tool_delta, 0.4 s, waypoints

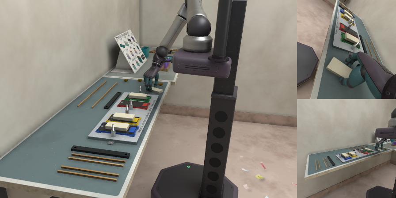R 31 556 1495, 0 100 -1, -59 -1 -81, 42, tips 15 18 125, 24 75 126, 6 75 126, -10 41 66, -22 39 59. Base. Camera 573, 0 39 92, 100 -1 0

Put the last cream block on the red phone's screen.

R499500500500500500483t501512497i499494498m500495498r500500497l501500497 B500500500
